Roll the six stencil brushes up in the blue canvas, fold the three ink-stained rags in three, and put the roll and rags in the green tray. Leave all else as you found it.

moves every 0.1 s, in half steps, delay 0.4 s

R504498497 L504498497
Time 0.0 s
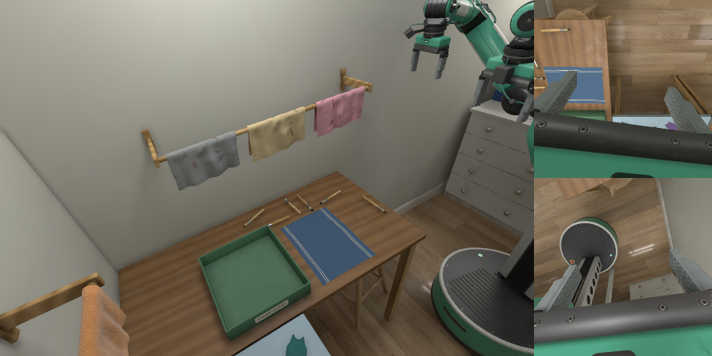C537 R637595508501600500471500596110e706562567 L640593413500600500530500405110e700553343

hold
R502500496497502501500
R501502494492506502500
R501504489486510501500e504510509
R501506485481514501500e506512510
R500508479477516501500e506518515
R498508474470520502500e506524519
R497506469463526500500e508528523
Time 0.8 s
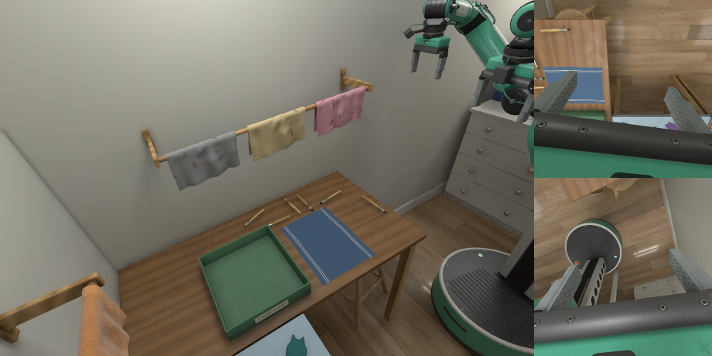C537 R637596507500600496474504596110e706563568 L640593413501600500530500405110e700553343

R494502465458530498500e507534524
R492498461454532493500e506540526
R490492456448534490500e506544526
R486484454441538486500e505550528
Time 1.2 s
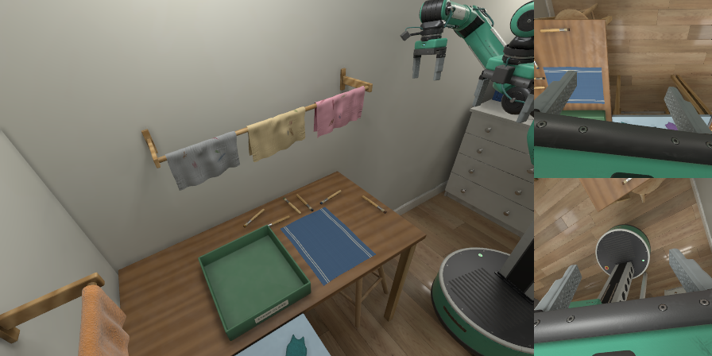C537 R636598502497597476488524596110e708567571 L640593413501600500530500405110e700553343

R484474455438540480500e503554529
R481466455433542473500e499558527
R476460460430542466500e495566527
R471452466426540460500e489570524
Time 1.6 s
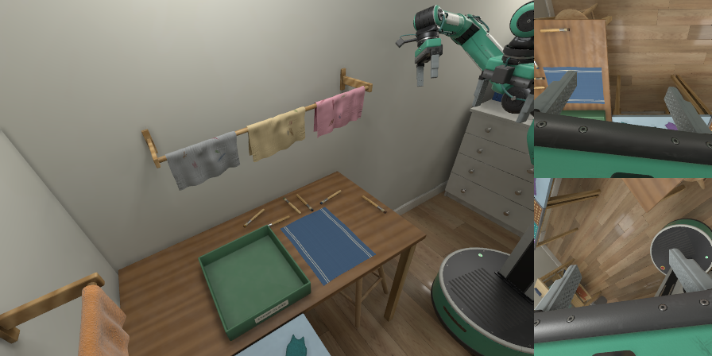C537 R633598493492582443514557581110e710576577 L640593413501600500530500405110e700553343

R465446472422538451500e485568519
R460444481419536444500e480574516
R455448487418532437500e471578511
R448456495417526430500e463576505
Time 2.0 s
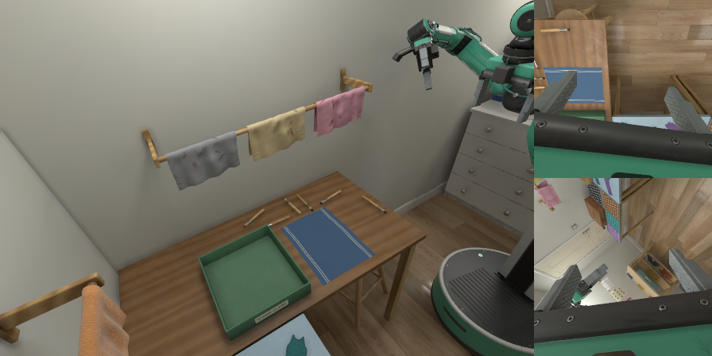C537 R626589483481540410555580524110e710592585 L640593413501600500530500405110e700553343

R441466500417520423500e462570502
R436480500417516418500e455566496
R434500496420512413500e448566490
R432520490420510409500e443564483
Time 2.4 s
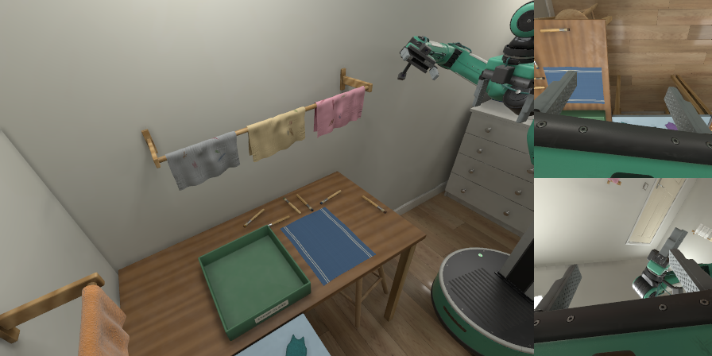C537 R615578481465494407585539465110e705608587 L640593413501600500530500405110e700553343

R434540482421506402500e441554479 Le496502503
R438562471424502397500e436544474
R444584456421502386500e432538470
R460602448428502386500e435526465
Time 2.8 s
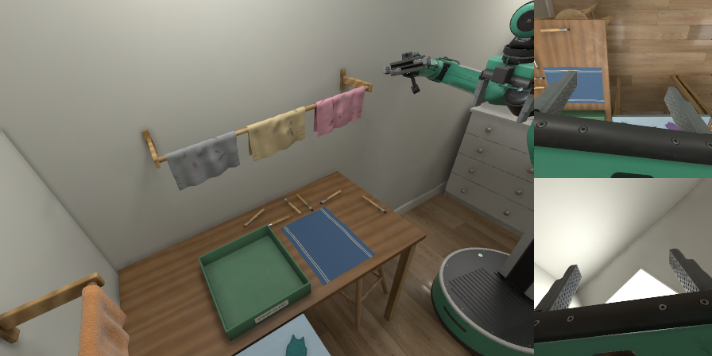C537 R602577481445471421582464456110e697618586 L640593413501600500530500405110e700553343

R478612445438504389500e441516466
R497614443445508392500e444510465
R515616444452512396500e449506468
R530614448461516401500e454498468
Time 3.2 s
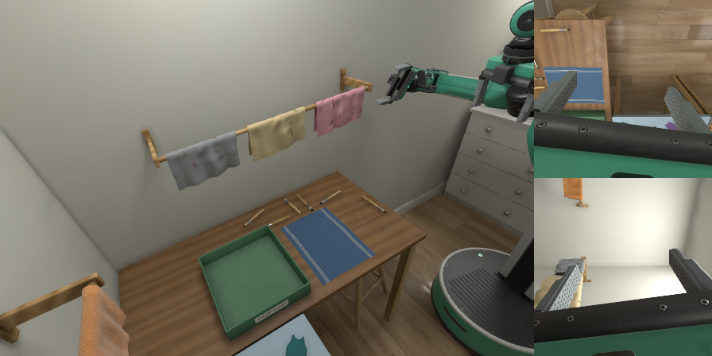C537 R588593473423485438522403496110e684628581 L640593413501600500530500405110e700553343

R544610453469520406500e456490467
R556604460478524411500e457488465
R567596468487528415500e459488466
R573586478493530421500e464482469
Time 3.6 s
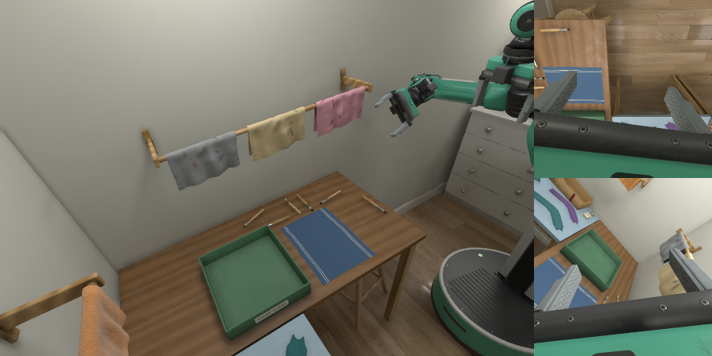C537 R590623460424531443441430541110e670631572 L640593413501600500530500405110e700553343

R576574487501532428500e464484469
R578564495508532436500e466482470 Le495506504
R577554501511532442500e471478473
R573544508516530450500e475480475 Le497498501
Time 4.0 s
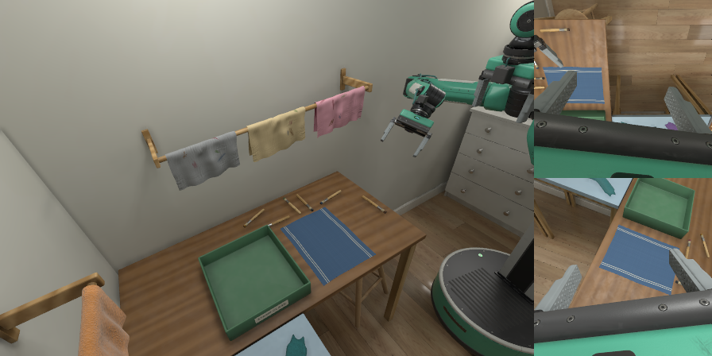C537 R603645453445568452424483563110e662627566 L640593413501600500530500405110e700553343

R569536515519528456500e477482476 Le496504503
R563528518520528463500e480482478 Le497506501
R558518518519526469500e485482482
R551512519521522475500e485484482
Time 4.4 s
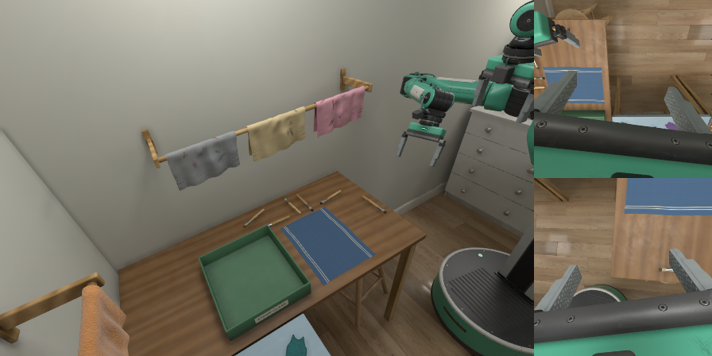C537 R620657454471590469440508580110e656623560 L640593413501600500530500405110e700552343

R545508518519518478500e485488481
R535504515516516484500e489490487
R527502513514512487500e491490491
R522502510511508492500e493494492
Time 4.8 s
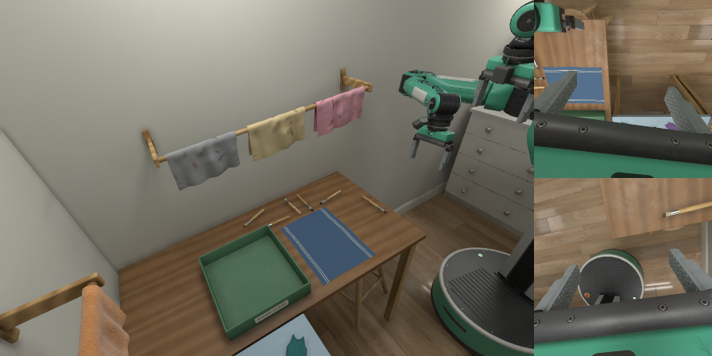C537 R631662458488598485458509590110e653620557 L640593413501600500530500405110e700553343

R515500506507506495500e496496495
R508498502
hold
hold
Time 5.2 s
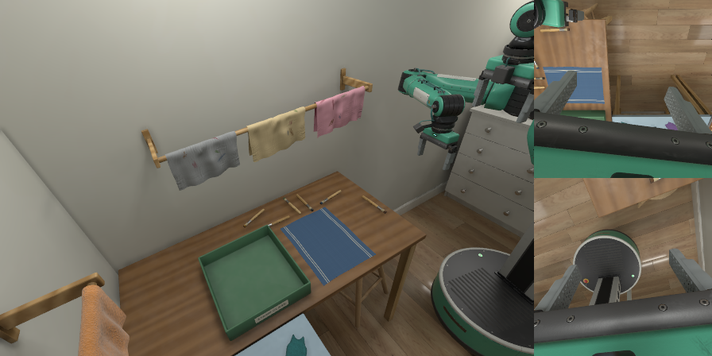C537 R638664461499600498470501595110e651617554 L640593413501600500530500405110e700553343

R503498499
hold
R505496498
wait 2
R504498497
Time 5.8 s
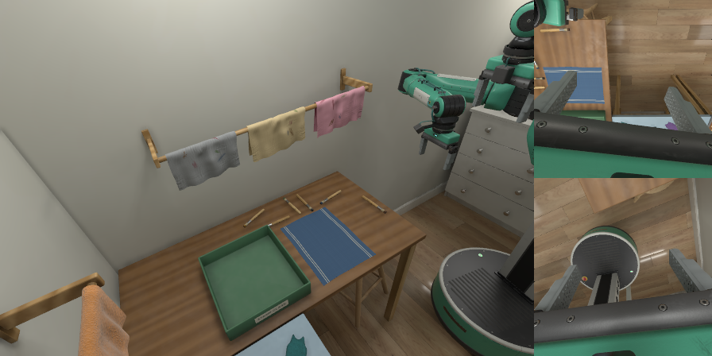C537 R639664462500600500471500596110e651616554 L640593413501600500530500405110e700553343

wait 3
L505500503503498499500
L506502510507496499500
L505504516514492499500
L507506524520488497500e496508491
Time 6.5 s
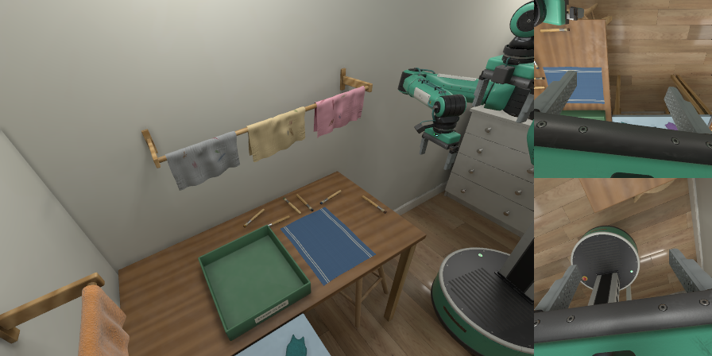C537 R640663462500600500471500596110e650616554 L640593413501600500530500405110e700553343

L510504533523484495500e496508491
L511502542529480493500e493512487
L512500550535476490500e492518482
L512496552540472485500e492520477
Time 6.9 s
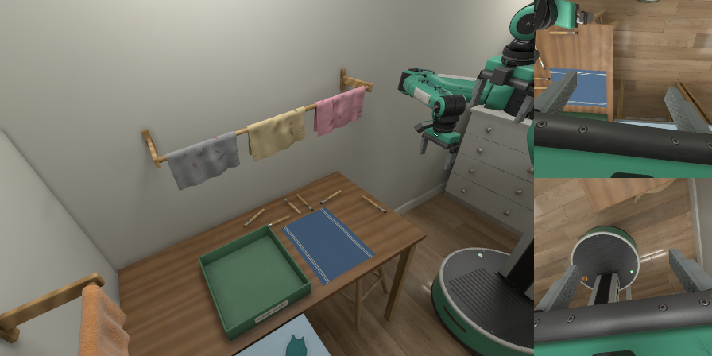C537 R640663462500600500471500596110e650616554 L640594416502600508535507406110e699554342

L512488557545466479500e491522475
L513478560548460474500e490524472
L511468559551458469500e491528470
L508458557553454461500e490530467
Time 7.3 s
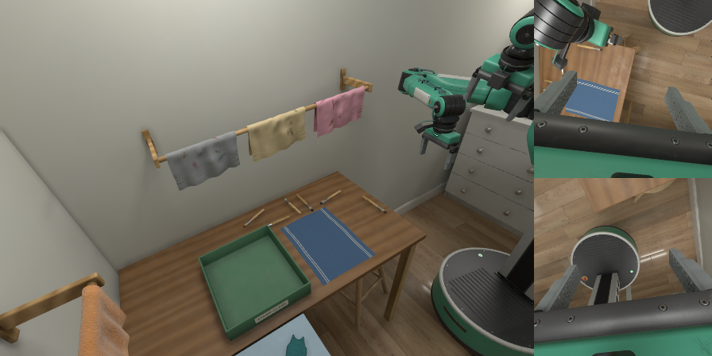C537 R640663462500600500471501596110e650616554 L642595427505595532551525418110e699556339

L502448551556450451500e491532466
L493438542558448443500e492534464
L482432529559446434500e492538464
L470428513561446426500e493540462
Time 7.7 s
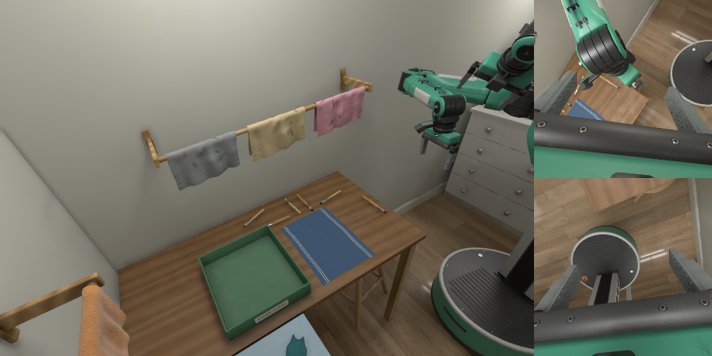C537 R640663462500600500471500596110e650616554 L643588442508571570583534456110e697562331

L458430498563446418500e494542460
L446438477562448411500
L435452460562450406500
L426470444563450402500
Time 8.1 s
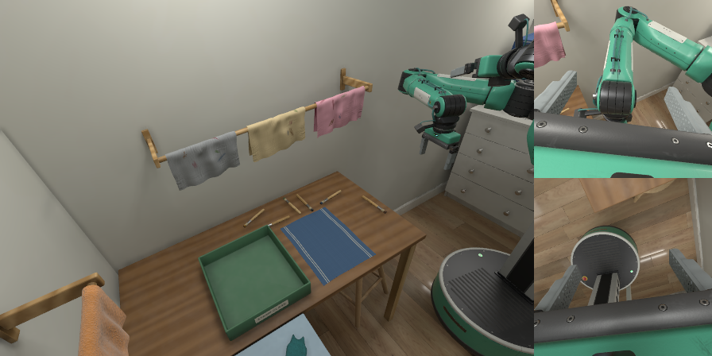C537 R640663462500600500471501596110e650616554 L638574449498531595600495503110e696568324

L420492429563450398500
L421516418564452396500
L426542410565452397500
L436570401563452398500e506548464
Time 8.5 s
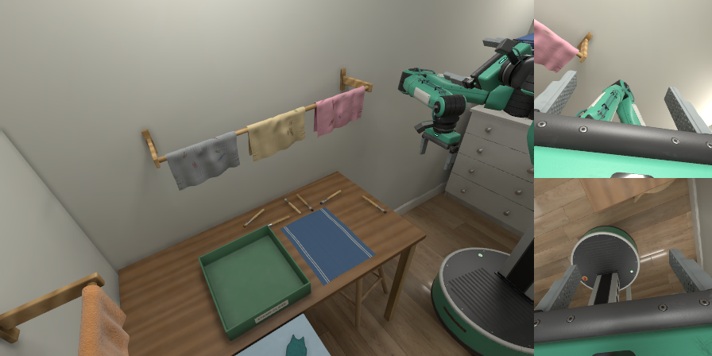C537 R640663462500600500471500596110e651616554 L626564443472498596572433520110e696575317

L451594398560452398500e511540467
L470612401559448400500e512538470
L490626406554448404500
L512634411549448406500
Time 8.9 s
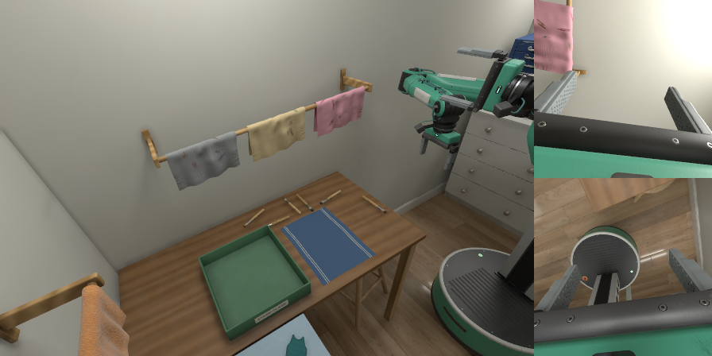C537 R640663462500600499471501596110e651616554 L608571424434494575497401489110e698584309

L534636416543446409500
L556636423537446415500
L572628430530446421500e512536477
L586616435522448426500e512532482
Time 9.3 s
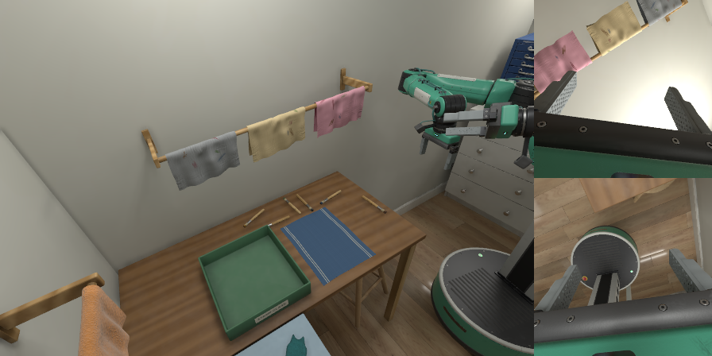C537 R640663462500600500471500596110e651616554 L603598402416526548447442438110e701593301

L593604442515450431500e510530485
L598592449510454435500e509530487
L600574454505458441500e512522486
L598560458499462447500e511518488
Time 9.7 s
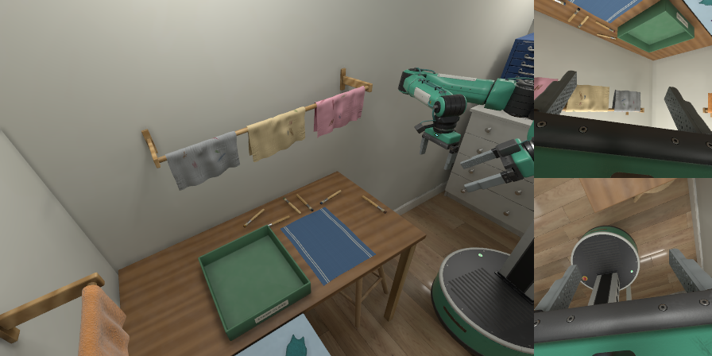C537 R640663462500600500471500596110e651616554 L619630384434570525464500407110e706602294

L594546462496466452500e511516488
L584536466495470459500e510516490
L575526470494476465500e506518494
L564518475493480471500e506512494
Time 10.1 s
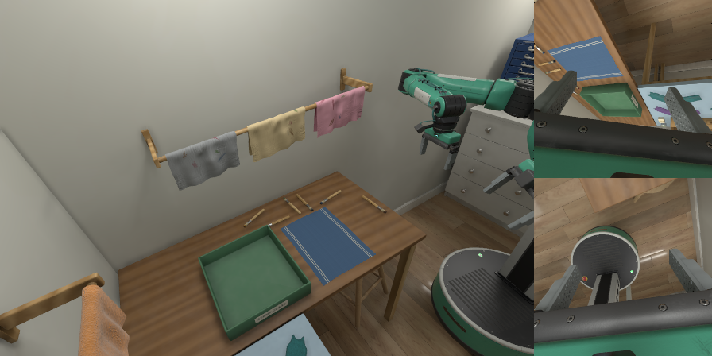C537 R640663462500600500471500596110e651616554 L641648374465593512500513401110e709608290

L550512479494484478500e505510496
L538508484495490484500e504508497
L528504490495494488500e501504498
L516500495497496494500e497504501
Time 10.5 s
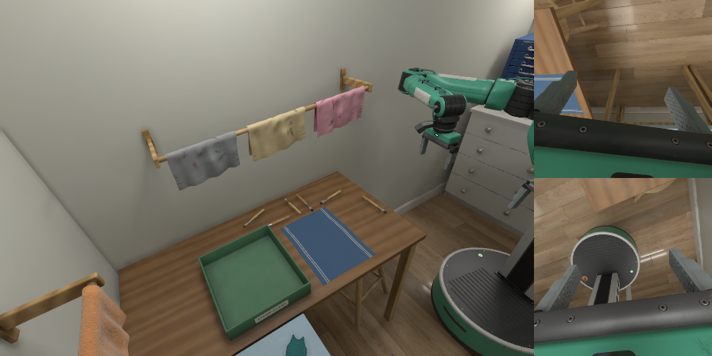C537 R640663462500600500471500596110e651616554 L656654368488599504521507402110e712610288

hold
hold
hold
hold
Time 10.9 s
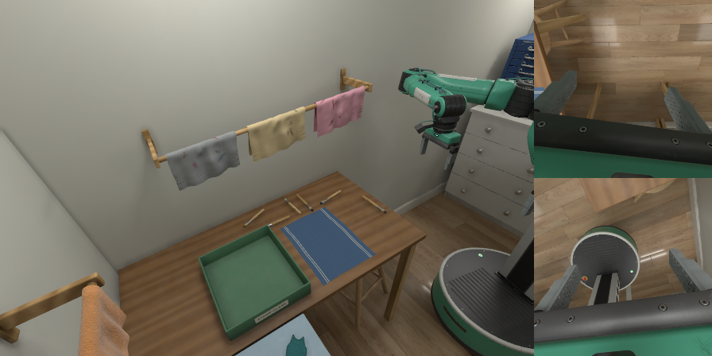C537 R640663462500600500471500596110e651616554 L664656365500600500529500404110e713612287

hold
L504498500
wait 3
B501501498
B503505494
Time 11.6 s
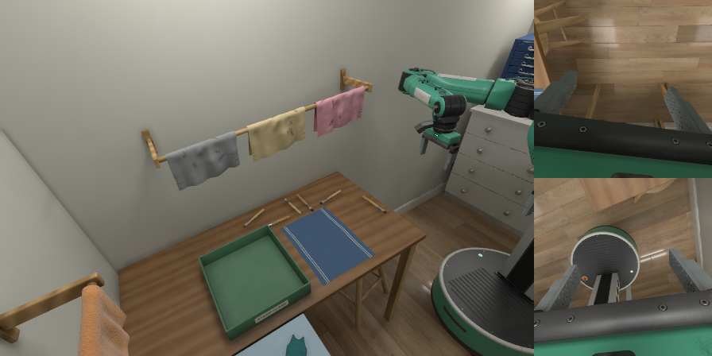C537 R640663462500600500471500596110e651616554 L664656365500600500529500404110e713612287

B507510489
B511514483
B514518477
B517523472
L503498499 B520527467
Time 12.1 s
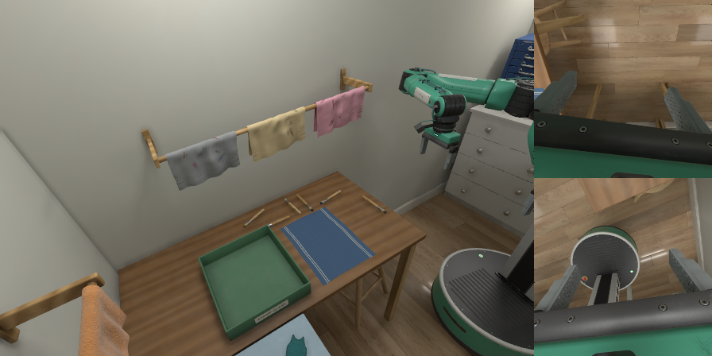C537 R640663462500600499472501596110e651616554 L663656365500600500528500404110e711612286

B524531462
B527535457
B530538452
B532541448
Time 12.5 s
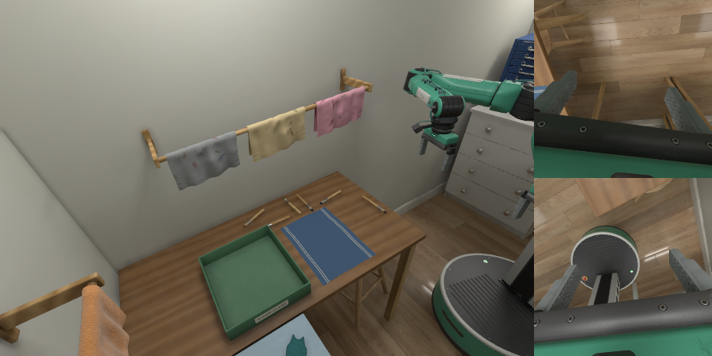C537 R637663461500600499481501598110e658616551 L652656362500600500519500402110e692612279

B535544445
B537547441
B539549438
B541551436
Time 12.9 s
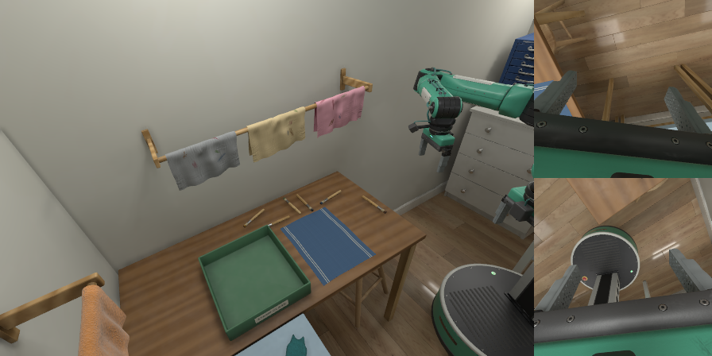C537 R635663459500600500493500600110e665616547 L636656359500600500507500400110e671612273

B543552434
B544554431
B544555430
B545555430
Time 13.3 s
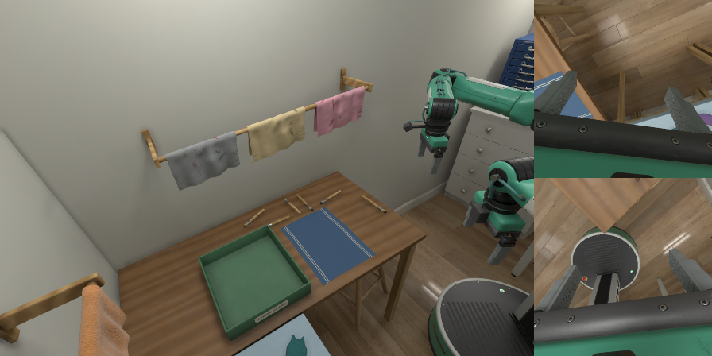C537 R630663458500600500512500599110e676616539 L613656359500600500488500401110e632612268

B546556429
B545556429
B545555430
B545554431
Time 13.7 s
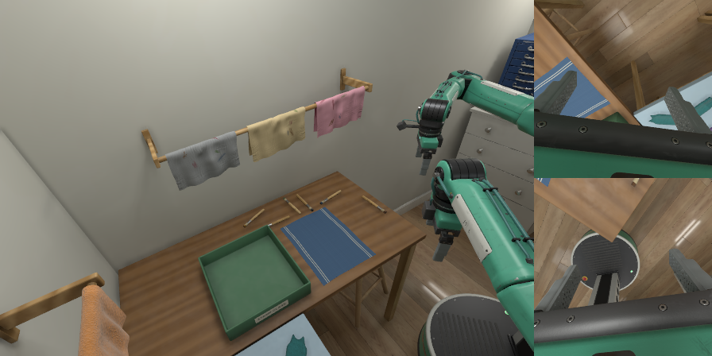C537 R625663457500600500533500594110e687616527 L587656364500600500467500406110e587612272

B543553432
B541552434
B540550436
B539548440
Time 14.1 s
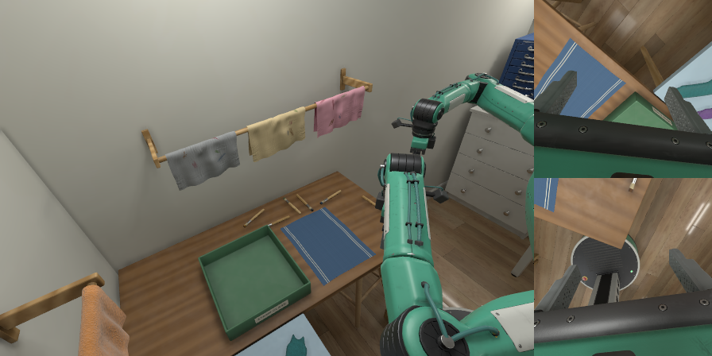C537 R619663458500600500553500585110e695616512 L562656375500600500447500415110e541612285

B536546443
B534543446
B531539450
B528536455
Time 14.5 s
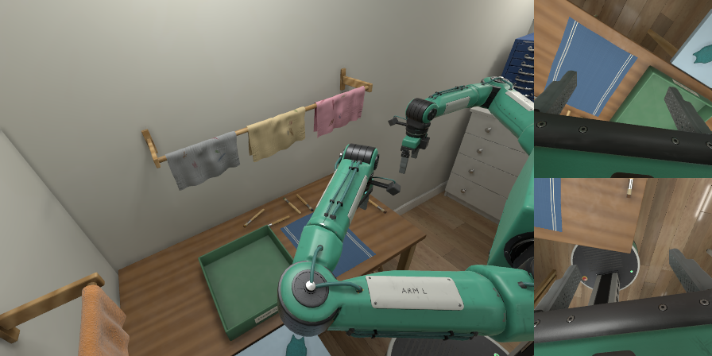C537 R614663460500600500570500571110e700616494 L540656392500600500430500429110e495612313

B525533459
B523529464
B519525469
B516521474
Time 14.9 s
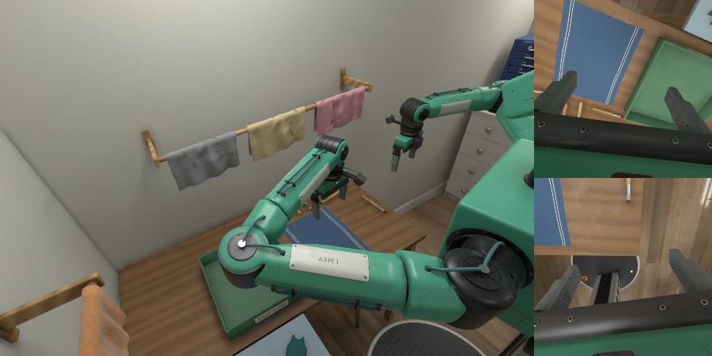C537 R610663462500600500581500559110e701616482 L527656407500600500419500441110e470612335

B512517479
B509512485
B505507491
hold
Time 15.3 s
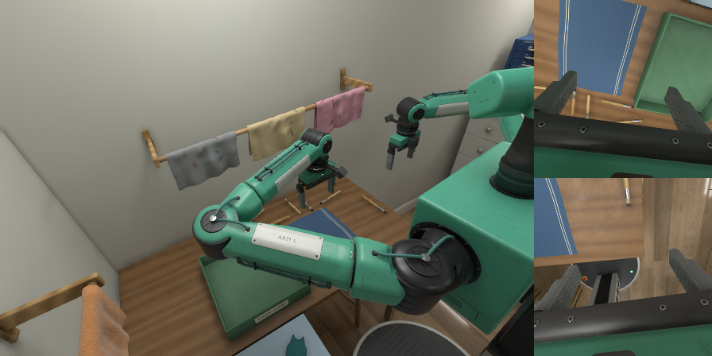C537 R608663464500600500586500552110e701616476 L520656416500600500414500448110e458612348

hold
hold
hold
hold
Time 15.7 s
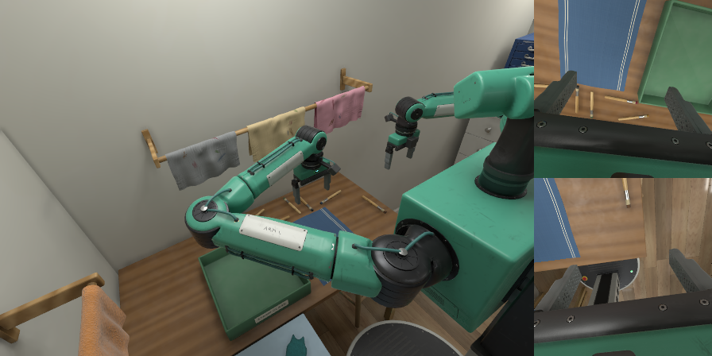C537 R608663464500600500588500548110e701616473 L518656421500600500412500452110e452612357

hold
R501506498e497510501 L501506498e501510503
R502520496e497524501 L502520496e501524503
R502536496e497536501 L502536496e500538500
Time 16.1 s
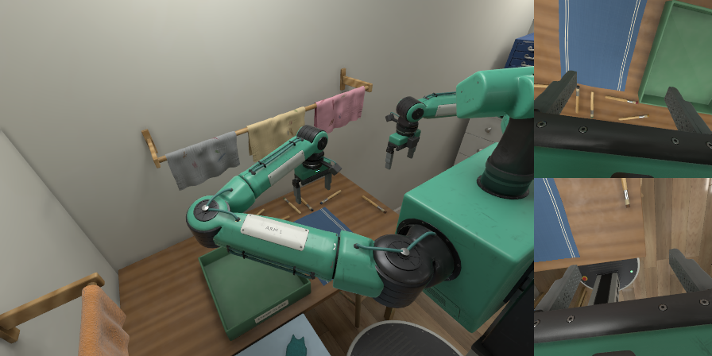C537 R608663464500600500588500548110e701616473 L519656420500600500412500452110e452612357

R501548498e497544501 L499548497e500546500
R498552499e497550501 L498552499e499550502
R499542497e497544501 L501544498e499546502
R502540496e497542501 L501540498e501544503
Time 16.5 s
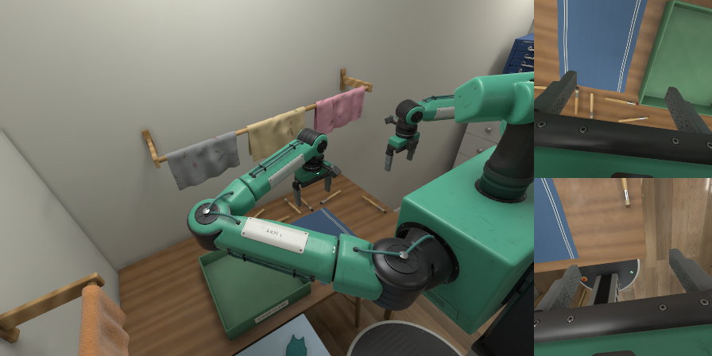C537 R608667464500600500588500548110e701619473 L519659420500600500412500452110e452614357

R502540496e497542501 L500538496e500542500
R499540497e497542501 L499538497e500542500
R499536497e496542503 L501536498e501542503
R501526498e497536501 L501528498e501534503
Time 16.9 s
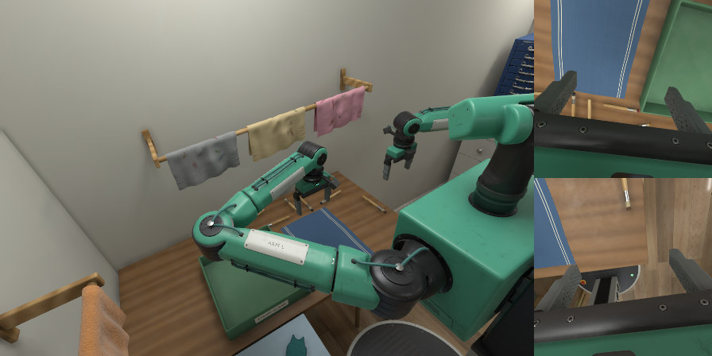C537 R608678464500600500588500548110e701629473 L518670421500600500412500452110e452625357

R501512498e497522501 L501514498e502520501
hold
hold
hold
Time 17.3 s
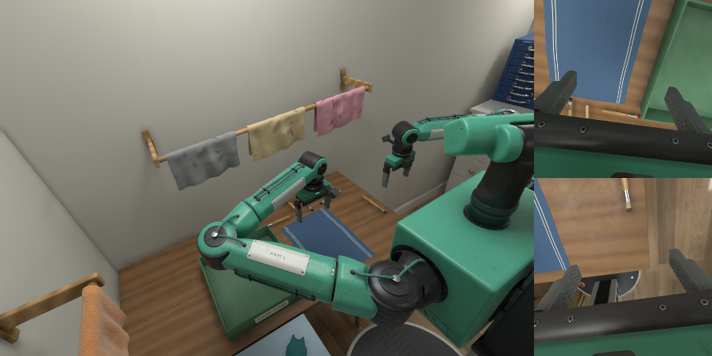C537 R608687464500600500588500548110e701640473 L518680420500600500412500452110e452635357

hold
R498510504500500500496 L496506503500504500500
R496522511500500500484 L492514507500510500493
R492538523 L485524515500520500500
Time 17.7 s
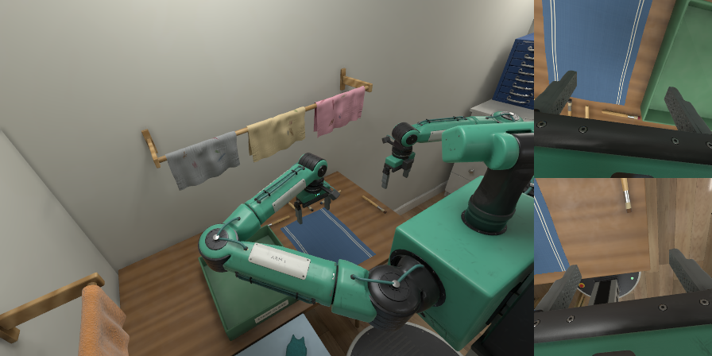C537 R608687464500600500588500548110e701640473 L518680420500600500412500452110e452636357

R489554533500500500488 L480534523500526500493
R487564536 L477542529500530500500
R485568540502500501487 L474544531502532501494
R487568541 L474542531502532501500
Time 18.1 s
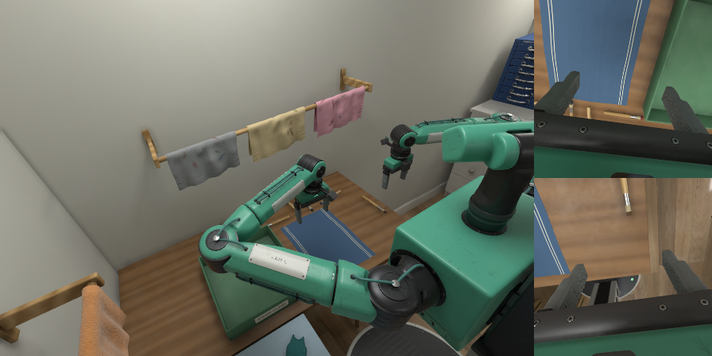C537 R608691466500600500588500548094e700642473 L517682422500600500410500457103e452637357

R488568539502498501487e480520507 L475542530500534500494
R488568539 L477544530500534500500
R485568540500500500488 L475544530502532501494
R486564538 L475544530502532501500
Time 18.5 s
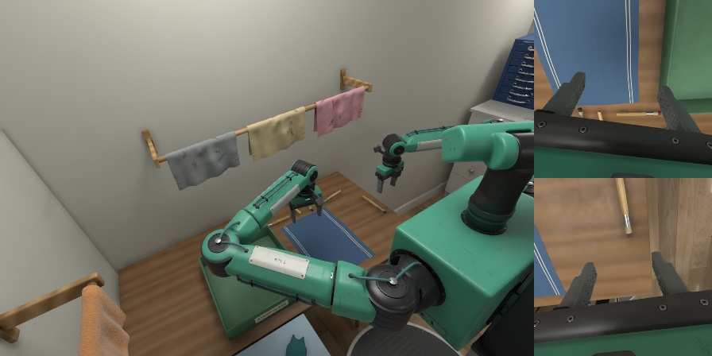C537 R604708476500600500588500548069e697649474 L511693430500600500402500482090e452644358

R488556534502500501496 L474542531502532501494
R491542525 L475542530500532500500
R497526514 L475544530500532500494
R499510506 L475544530502534501500
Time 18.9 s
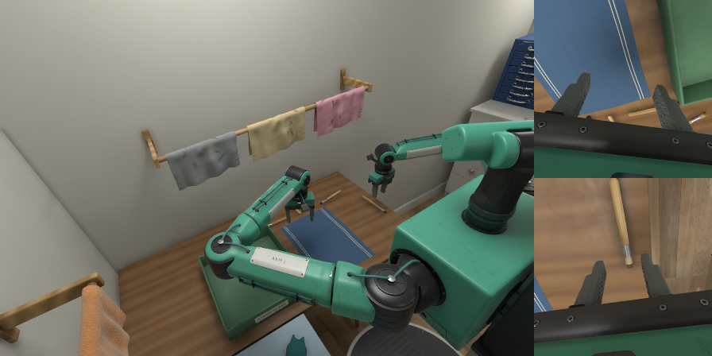C537 R602722484500600499587500549044e694653476 L506702436500600500400500505078e453648360

L475542530502534501494e508512515
R499498497 L474538531502532501500
L474536536502532501495
L472530539500532500500
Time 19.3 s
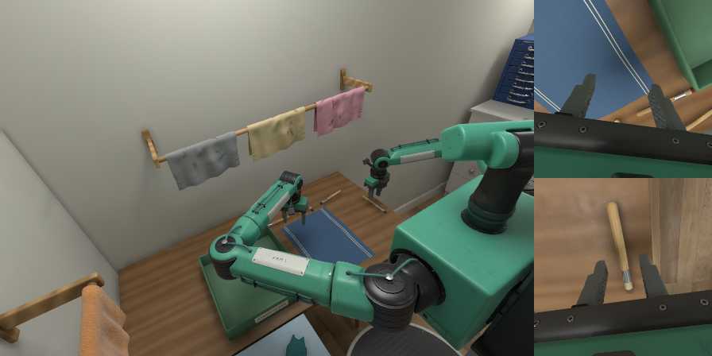C537 R600730489500600500587500549040e691657476 L500712443500600499405501530066e454653362

L469522545500532500495
R501498498 L468516546502534501500
L465514547502534501495
L467514548501532503500
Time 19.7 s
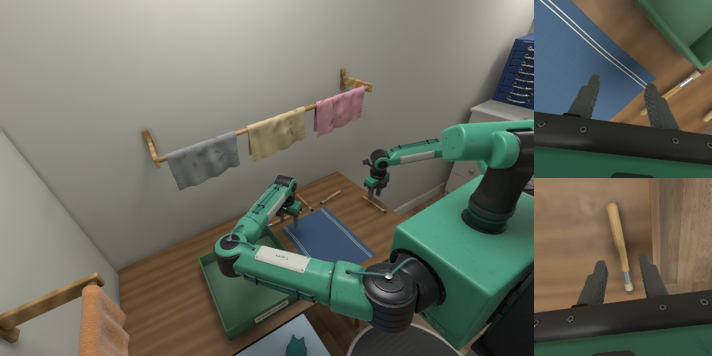C537 R600730489500600500587500549040e691658477 L493722452501600500417501556055e456656367

L467514548501532503496
L469512545502530501500e525504538
L471510541502528501500e525500538
L479508530502522501500
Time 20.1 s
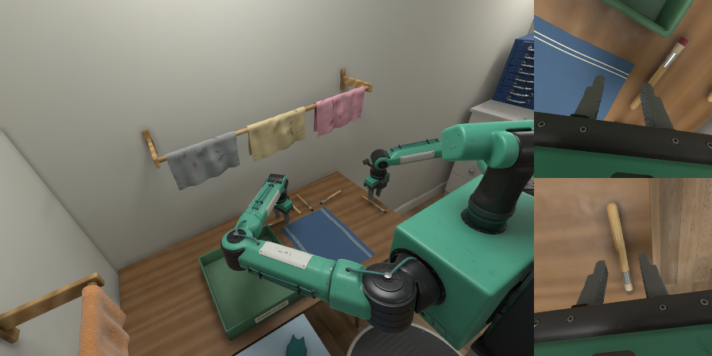C537 R600730489500600500587500549040e691658477 L486725462501600500432501573045e459658372

L486504517500514500500
L493500508
hold
hold
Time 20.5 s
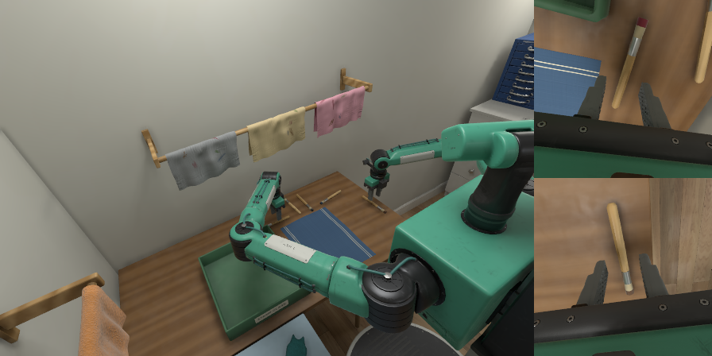C537 R600730489500600500587500549040e691658477 L479729473500600500451500587041e465659381

hold
hold
R499500497 L499500497
R499502497 L499502497502502501497
R501504498 L502506496
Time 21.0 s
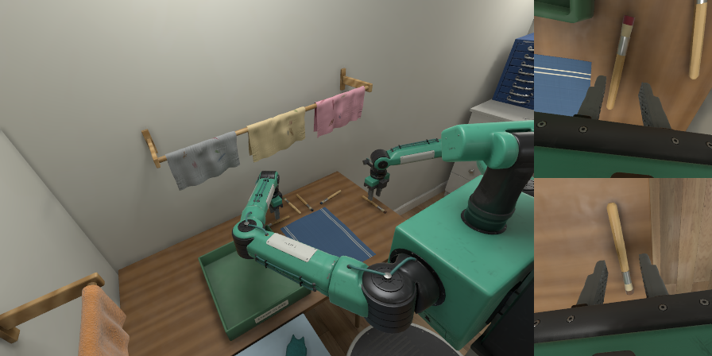C537 R600730489500600500587500549040e691658477 L478729474500600500453500588041e466659382

R501506498 L503508495
R499508497500500500497 L500510496
R499508497500500500497 L500510496500502500500
R499506497 L502508496
R500506496 L503508495
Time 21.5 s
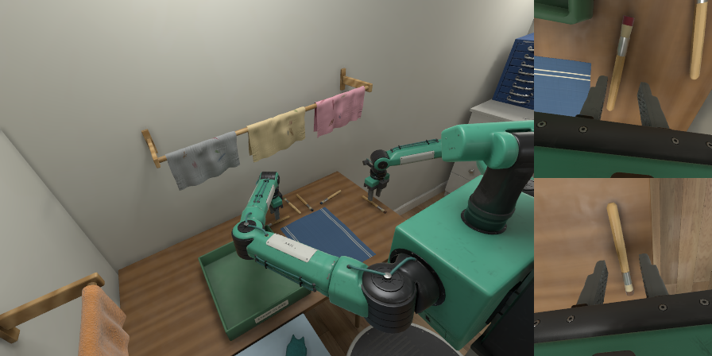C537 R600731489500600500587500549040e691658476 L479730473500600500454500589038e466660382

R502506496 L503508495500502500500
R501506498 L501510494500502500497
R501506498 L500510496
R500508496 L500510496
